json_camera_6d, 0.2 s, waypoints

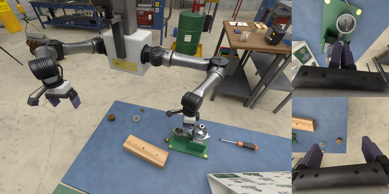R -353 27 602, 7 77 64, -98 -5 17, 94. L 220 147 729, 7 73 68, 20 -68 71, 8. Base. Camera 787, -2 -72 -69
{"right": {"position": [-0.353, 0.027, 0.602], "rotation": [-0.161, 0.642, -0.750, -0.985, -0.052, 0.167], "gripper": 0.094}, "left": {"position": [0.220, 0.147, 0.729], "rotation": [-0.978, -0.083, 0.192, 0.196, -0.681, 0.706], "gripper": 0.008}, "base": [0.000, 0.000, 0.000]}

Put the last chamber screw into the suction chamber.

{"right": {"position": [-0.353, 0.027, 0.602], "rotation": [-0.161, 0.642, -0.750, -0.985, -0.052, 0.166], "gripper": 0.094}, "left": {"position": [0.237, 0.155, 0.739], "rotation": [-0.951, -0.145, 0.272, 0.297, -0.669, 0.681], "gripper": 0.000}, "base": [-0.001, 0.000, 0.000]}
